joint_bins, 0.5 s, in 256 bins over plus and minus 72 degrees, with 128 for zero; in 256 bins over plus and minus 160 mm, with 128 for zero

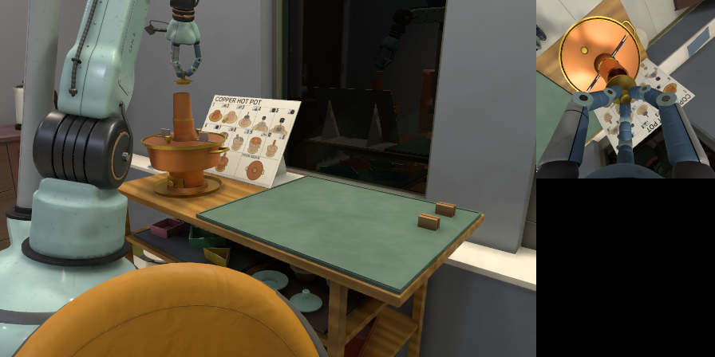R joints -53 13 75 1 67 12, 334 457 364, 7 35 -93, 77 57 27, 14, tips 0 -15 147, 12 7 146, -15 8 146. Torso joints 145. Base. Camera -163 -704 389, 55 79 -28, 82 -57 -1

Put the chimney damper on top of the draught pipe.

127 129 131 128 124 126 0 128 128 128 129 127 129 128 128 128 128 128 128 128
